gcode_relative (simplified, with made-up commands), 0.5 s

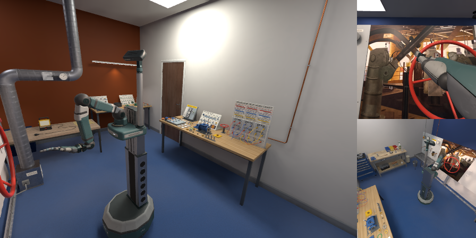R 561 162 1132, 69 58 -43, 69 -35 63, 31, tips 62 99 77, 25 140 101, 4 150 105. Base. Camera 640 1308 1711, -70 -66 -28, -70 71 5

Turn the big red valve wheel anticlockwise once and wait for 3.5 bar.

G91 G1 X4.7 Y-14.8 Z6.8 A-2.8 B1.0 C-1.8 S28.7
M100 (thumb) -4.5 3.0 -0.7
M100 (index) -0.4 0.4 -1.2
M100 (middle) -0.3 0.7 -1.5
